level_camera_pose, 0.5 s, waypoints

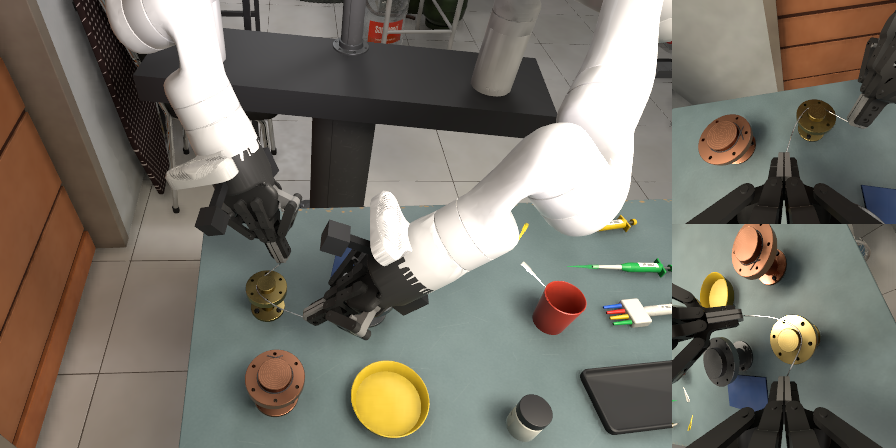R -49 507 421, 39 88 -26, -86 45 25, 0. L 14 509 322, -68 73 -1, 6 6 100, 0. Camera 1331, 4 74 67, 100 -6 0
R488627355539588474414545525000 L503627331432573499506506600000

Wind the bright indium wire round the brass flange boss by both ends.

R492626347539591483429541558000 L505628333431572498506508599000
